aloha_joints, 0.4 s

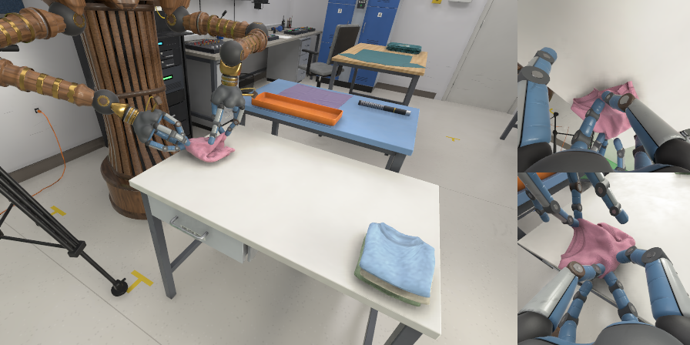R joints 56 87 -114 115 -130 14 -8, 717 -67 744, 48 70 -53, 27 -69 -67, 0, tips 0 -10 178, 45 0 179, 2 10 178, -48 0 179. L joints 32 87 -91 88 90 -83 -91, 754 95 769, 1 -11 -99, 84 54 -5, 0, tips 0 8 181, 115 0 178, -1 -11 180, -123 0 175. Torso joints 109. Base. Camera 1556 -417 1231, -62 54 -57, 63 78 6
[0.562, 1.519, -1.586, 1.537, 1.568, -1.455, -1.592, 0.00, 0.000, 0.008, 0.181, 0.115, 0.000, 0.178, -0.001, -0.011, 0.180, -0.123, 0.000, 0.175, 0.973, 1.513, -1.981, 2.010, -2.277, 0.238, -0.148, 0.00, 0.000, -0.010, 0.178, 0.045, 0.000, 0.179, 0.002, 0.010, 0.178, -0.048, 0.000, 0.179, 0.109, 0.000, 0.000, 0.000]

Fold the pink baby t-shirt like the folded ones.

[0.510, 1.515, -1.542, 1.400, 1.653, -1.520, -1.749, 0.00, 0.000, -0.008, 0.171, 0.114, 0.000, 0.178, 0.000, 0.010, 0.167, -0.128, 0.000, 0.171, 0.977, 1.513, -1.981, 2.010, -2.278, 0.237, -0.148, 0.00, 0.000, 0.014, 0.161, 0.046, 0.000, 0.179, 0.000, -0.024, 0.151, -0.048, 0.000, 0.179, 0.110, 0.000, 0.000, 0.000]
